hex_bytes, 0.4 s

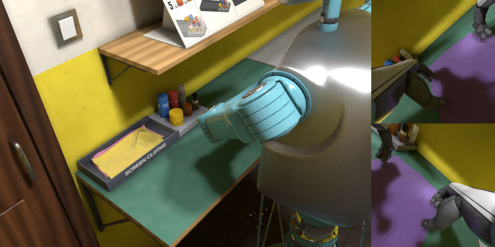R 295 781 1214, -5 100 -2, -74 -2 68, 49, tips 15 15 124, 21 79 125, 4 79 125. L 165 781 1070, 2 100 6, 74 2 -67, 58, tips 15 -10 124, 21 -83 125, 4 -83 125. Base. Camera 813, -5 60 80, 100 9 0

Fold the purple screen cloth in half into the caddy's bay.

7E680D8928008008007D38008008008008008008008008008137FE88F82F80180B66A800800800800800800800800800800800800
